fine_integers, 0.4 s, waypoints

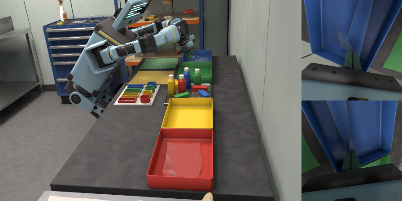R 640 -85 44, 32 -1 -95, 95 -3 32, 3. L 644 119 42, 32 0 -95, -95 3 -32, 2. Base. Camera 711 -2056 618, -17 90 -39, 99 15 -8
64009,-8527,4363,20696,20099,3271,254,64440,11890,4203,-20142,20751,-3254,180,0,0,0

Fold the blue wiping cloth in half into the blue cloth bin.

62626,-8558,3066,21141,20529,2533,230,62985,11910,2856,-20585,21223,-2502,304,-2,5,-1
